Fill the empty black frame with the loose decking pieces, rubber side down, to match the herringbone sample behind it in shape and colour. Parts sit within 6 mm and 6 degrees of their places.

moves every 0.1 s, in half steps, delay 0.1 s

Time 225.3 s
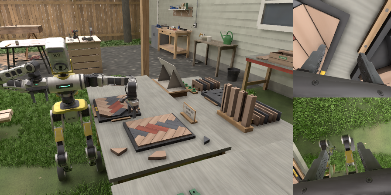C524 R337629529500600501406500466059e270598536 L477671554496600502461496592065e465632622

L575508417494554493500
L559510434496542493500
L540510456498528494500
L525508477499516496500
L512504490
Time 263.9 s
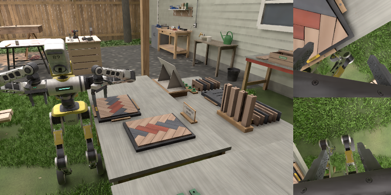C524 R341629519500600501406500465059e273598525 L419646568500600500457500410110e467617614

done
